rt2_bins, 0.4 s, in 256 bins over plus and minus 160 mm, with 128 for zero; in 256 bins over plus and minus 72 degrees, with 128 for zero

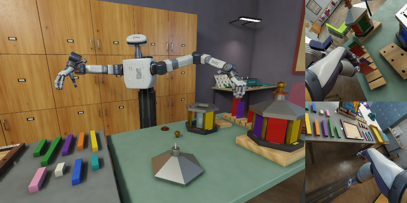R 601 -270 283, 0 0 -100, 100 0 0, 96, tips 15 -12 123, 21 106 124, 4 106 125, -13 107 122, -28 104 102. L 195 804 174, 0 1 -100, -82 -57 -1, 0, tips 15 -39 124, 23 -53 126, 6 -54 125, -10 -40 60, -21 -40 54. Base. Camera 1306 611 368, -91 -35 -21, -35 93 -4

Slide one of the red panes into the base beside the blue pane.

0 128 128 128 128 128 128 0 128 128 128 128 128 128 128 128 128 128 128 128 128 128 128 159 83 170 129 125 104 255 128 128 128 128 128 128 128 128 128 128 128 127 127 128 126 128 128 128
